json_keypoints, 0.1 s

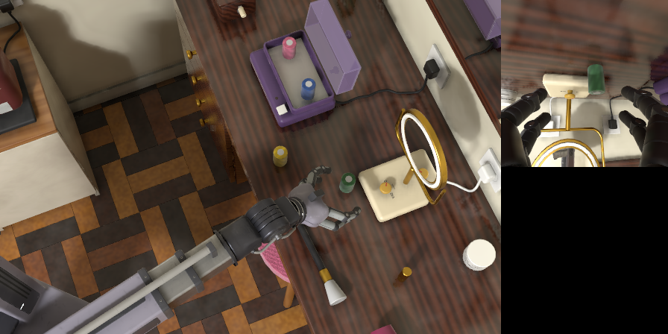R 472 662 853, 42 64 -64, -84 55 0, 95, tips 18 -56 147, 18 56 147, -18 56 147, -18 -56 147. Camera 530 106 2505, -15 31 -94, 92 40 -2
{"arm": {"points": [421.9, 584.2, 929.5, 520.6, 630.1, 852.8, 424.0, 693.0, 852.8], "thumb": [18.4, -55.6, 146.7], "index": [18.4, 55.7, 146.6], "middle": [-18.4, 55.7, 146.6], "ring": [-18.4, -55.7, 146.6]}}

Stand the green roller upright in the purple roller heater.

{"arm": {"points": [421.9, 609.4, 930.8, 520.0, 658.2, 855.0, 421.4, 718.8, 854.8], "thumb": [18.4, -56.4, 146.2], "index": [18.4, 55.5, 146.6], "middle": [-18.4, 55.5, 146.6], "ring": [-18.4, -55.5, 146.6]}}
